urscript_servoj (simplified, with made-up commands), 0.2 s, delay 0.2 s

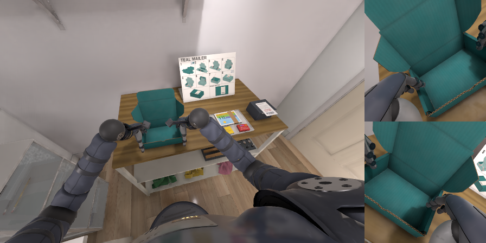R joints 22 21 -32 122 20 -98 44, 461 -97 906, -12 15 -98, 99 3 -11, 96, tips 15 -14 122, 21 108 123, 5 109 122, -13 109 120, -28 107 101. L joints 28 24 -36 119 25 -95 45, 473 90 909, -13 -14 -98, -99 10 11, 96, tips 15 12 123, 21 -104 125, 5 -106 123, -13 -107 122, -28 -105 102. Torso joints 717. Base. Head -14 50. Camera 116 -19 1425, 63 -16 -76, -24 -97 0
right: servoj([0.3925, 0.3644, -0.5558, 2.1278, 0.3495, -1.7165, 0.7596])
right: rq_move(0)
right: set_thumb([0.015, -0.014, 0.122])
right: set_index([0.021, 0.108, 0.123])
right: set_middle([0.005, 0.109, 0.122])
right: set_ring([-0.013, 0.109, 0.120])
right: set_little([-0.028, 0.107, 0.101])
left: servoj([0.4803, 0.4156, -0.6276, 2.0777, 0.4429, -1.6625, 0.7768])
left: rq_move(0)
left: set_thumb([0.015, 0.012, 0.123])
left: set_index([0.021, -0.104, 0.125])
left: set_middle([0.005, -0.106, 0.123])
left: set_ring([-0.013, -0.107, 0.122])
left: set_little([-0.028, -0.105, 0.102])
set_torso([0.717])
set_base([0.000, 0.000, 0.0000])
set_head([-0.2440, 0.8718])

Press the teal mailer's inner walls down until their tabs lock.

right: servoj([0.4036, 0.3539, -0.5516, 2.0758, 0.3828, -1.7311, 0.7502])
right: set_index([0.021, 0.107, 0.123])
right: set_middle([0.003, 0.108, 0.125])
left: servoj([0.4856, 0.4056, -0.6278, 2.0234, 0.4767, -1.6702, 0.7642])
left: set_index([0.021, -0.106, 0.125])
left: set_middle([0.003, -0.108, 0.127])
left: set_ring([-0.013, -0.107, 0.121])
set_torso([0.715])
